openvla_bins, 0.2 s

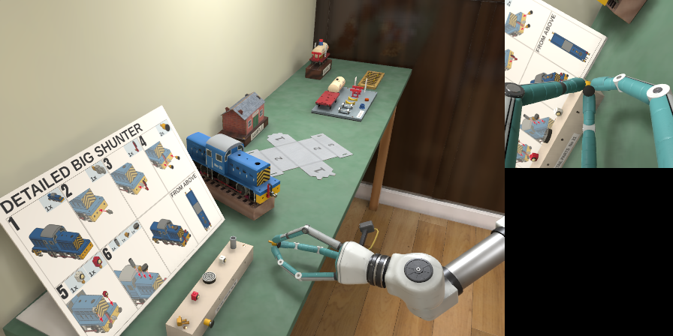R 55 163 948, -83 -12 55, 15 89 43, 7, tips 0 -11 199, 9 4 199, -8 5 200. Base. Camera 676, 1 -86 -51

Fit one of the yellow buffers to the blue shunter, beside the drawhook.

143 106 155 128 136 135 0 128 128 128 128 128 128 128 128 128 128 128 128
